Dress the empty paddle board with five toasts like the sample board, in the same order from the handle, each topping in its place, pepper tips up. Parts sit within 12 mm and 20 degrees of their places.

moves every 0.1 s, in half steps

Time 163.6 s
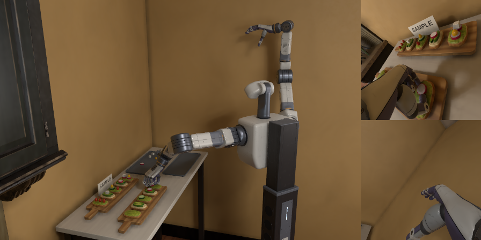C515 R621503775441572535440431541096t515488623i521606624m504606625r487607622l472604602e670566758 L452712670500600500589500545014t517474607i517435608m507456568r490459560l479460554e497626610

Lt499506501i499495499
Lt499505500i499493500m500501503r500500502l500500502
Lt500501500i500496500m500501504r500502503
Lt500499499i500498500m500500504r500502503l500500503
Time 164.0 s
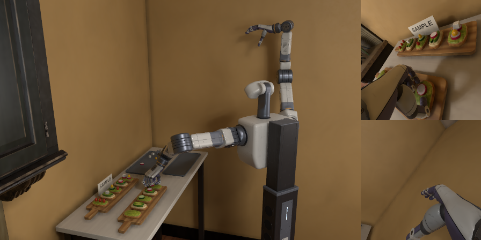C515 R621503775441572535440431541096t515488623i521606624m504606625r487607622l472604602e670566758 L452712670500600499589500545022t516480607i517428608m507457571r490459562l478460556e497626610

Lm500500503r500501503
L500492500
L500484500r500500502l500500501
L500470500m500500501r500500502
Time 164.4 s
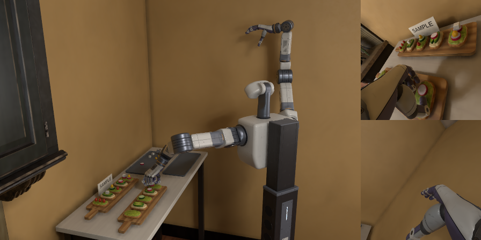C515 R621503775441573535440431541096t515488623i521606624m504606625r487607622l472604602e670566758 L452711670500600499589500545021t516479606i517428608m507457573r490460564l478460558e497626610

L501458504t500501500i500498500
L496440519500504500500l501501501
L489430543500510500500
L480444580500518500500t500501500
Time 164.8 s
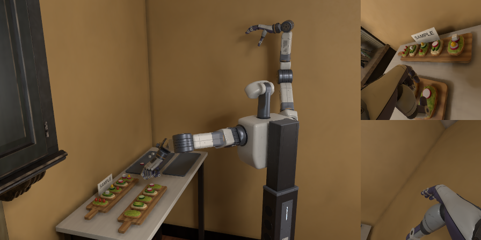C515 R621503775441572535440431541096t515488623i521606624m504606625r487607622l472604602e670566758 L451699674500600500590501543023t516480606i517426608m507457574r490460566l479461559e498625609

L473468612500524500500
L466490630500526500500
L465498632500524500500
L467502636500526500500
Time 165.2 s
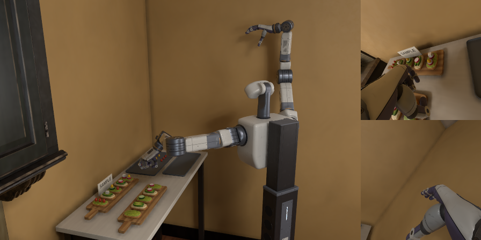C515 R621503775441573535440431541096t515488623i521606624m504606625r487607622l472604602e670566758 L445695698500600500596500527024t517480606i517426608m507457574r490460566l479461559e488634624

L467500636500526500500
L467500634500526502500e467542603
L467500634500526502500
L467504634500526502500
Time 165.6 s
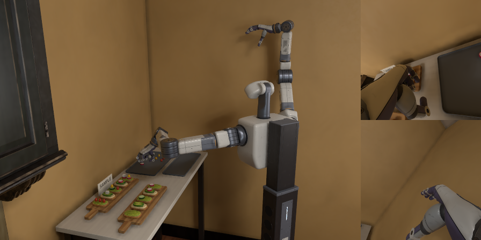C515 R621503775441572535440431541096t515488623i521606624m504606625r487607622l472604602e670566758 L439695725500600499600500509024t517480606i517426608m507457574r490460566l479461559e481644645

L467514632502526500500
L466526630502526502500
L468538627502526502500
L468548621500524502500
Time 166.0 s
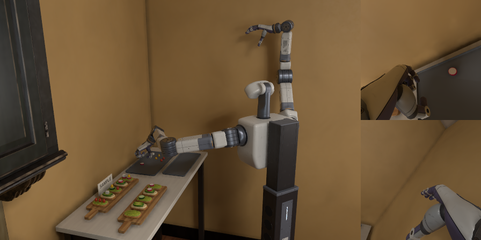C515 R621503775441572536440431541096t515488623i521606624m504606625r487607622l472604602e670566758 L433700751501600499600499491024t517480606i517426608m507457574r490460566l479461559e480650668

L469554615500524502500e522520614
L474550598500520502500
L479540574503516503500
L488524541
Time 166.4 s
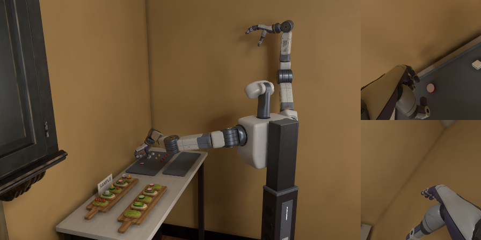C515 R621503775441573535440431541096t515488623i521606624m504606625r487607622l472604602e670566758 L428709771501600499597499477024t517480606i517426608m507457574r490460566l479461559e485654689

L495510513502504502500
hold
hold
hold
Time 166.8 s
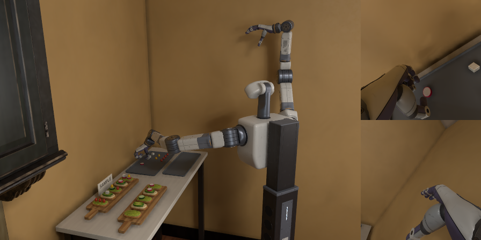C515 R621503775441572535440431541096t515488623i521606624m504606625r487607622l472604602e670566758 L427710773500600500597500475024t517480606i517426608m507457574r490460566l479461559e486655691

hold
L498516498
L495532497
L497542497
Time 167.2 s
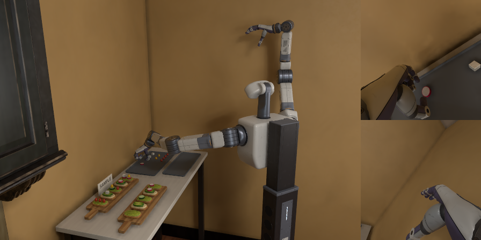C515 R621503775441572535440431541096t515488623i521606624m504606625r487607622l472604602e670566758 L427713773500600500597500475024t517480606i517426608m507457574r490460566l479461559e487656691

L498540498
L498532498
L498522498t500495500i500506500
L500512500t501489500i501512500
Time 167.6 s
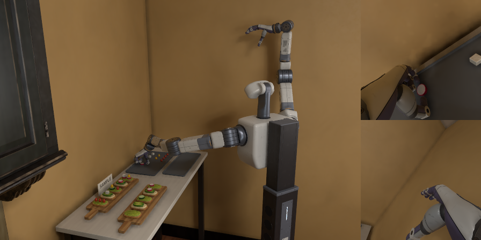C515 R621503775441573535440431541096t515488623i521606624m504606625r487607622l472604602e670566758 L426720772500600500597500475022t516479607i517427608m507457574r490460566l479461559e488659692

Lt501488500i501512500
L502504500i501505500
Lt499504499i500501499r500499499
Lt500502498i501503498m500500497r500500497l500500498
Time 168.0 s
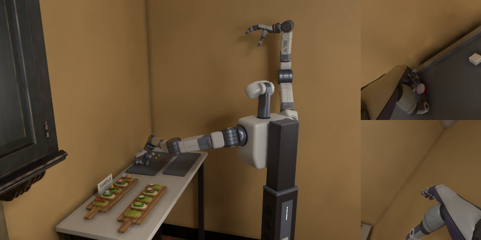C515 R621503775441572535440431541096t515488623i521606624m504606625r487607622l472604602e670566758 L426720772500600500597500475012t517472608i517434608m507457574r490460566l479461559e488659692

hold
Lt501497499i501504499m500500497r500500497l501500497
Lm500500497r500500497
Lm500500497r500500497l501499498
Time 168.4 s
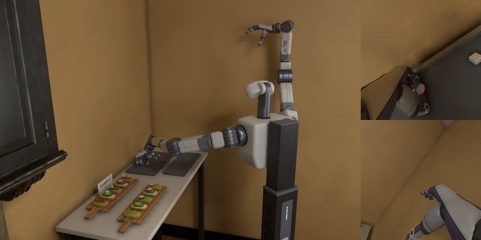C515 R621503775441572535440431541096t515488623i521606624m504606625r487607622l472604602e670566758 L426720772500600500597500475013t517474606i518435607m507457570r490460562l479461556e488659692

Lt500498499i500504499m500500497r500500497l500500498
L500494500m500500497l500500498
L500486500
L498470500i501505499m500499497r500499498l500499498
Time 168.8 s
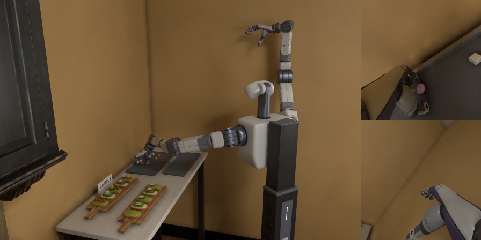C515 R621503775441573535440431541096t515488623i521606624m504606625r487607622l472604602e670566758 L427719772500600500597500475012t518473606i517435607m507456567r490460560l479460554e488659692

L500454500500498500500
L502432498500492500500
L504414489500486500500r500498499
L512408461500478500500e478460462
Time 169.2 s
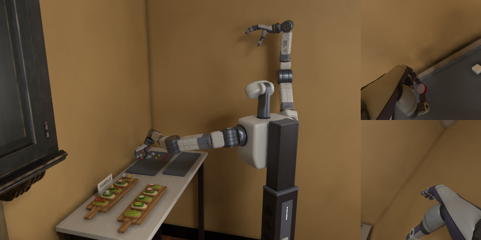C515 R621503775441572535440431541096t515488623i521606624m504606625r487607622l472604602e670566758 L427707772500600500598500480013t518473606i518435608m507455564r490459558l478459552e486654690

L522416430498470500500e474462434
L532446399500466500500e473476410
L538478381500464498500e478488398
L542496370500464498500
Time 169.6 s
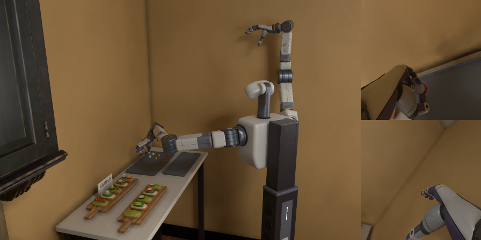C515 R621503775441572535440431541096t515488623i521606624m504606625r487607622l472604602e670566758 L432695754499600500600501502013t518473606i518435608m507455564r490458557l478459552e481649674

L542502370498464498500
L542500370498464498500
L542502372500464498500
L542502370500464498500
